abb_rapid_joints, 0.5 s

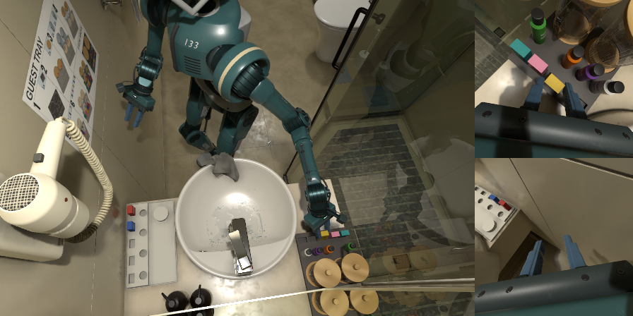R joints 13 13 -51 137 -9 -102 38, 369 -42 982, 66 14 -74, 20 -98 -1, 35. L joints -35 22 67 98 24 -72 34, 67 718 860, 3 52 -85, 100 -5 1, 34. Torso joints 465. Base. Camera 458 641 1912, -29 -30 -91, -76 64 3
T_ROB_R: MoveAbsJ [13.2,12.6,-50.7,136.7,-9.5,-102.4,38.4], vmax, fine, tool0;
T_ROB_R: g_MoveTo 35.2;
T_ROB_L: MoveAbsJ [-34.7,21.5,67.2,97.7,23.6,-72.4,34.4], vmax, fine, tool0;
T_ROB_L: g_MoveTo 33.6;
Set_torso [464.8];
Set_base [0.0,0.0,0.0];

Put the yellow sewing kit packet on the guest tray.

T_ROB_L: MoveAbsJ [-34.6,24.2,67.8,94.6,27.0,-75.2,32.8], vmax, fine, tool0;
T_ROB_L: g_MoveTo 30.0;
Set_base [0.1,-0.1,0.0];
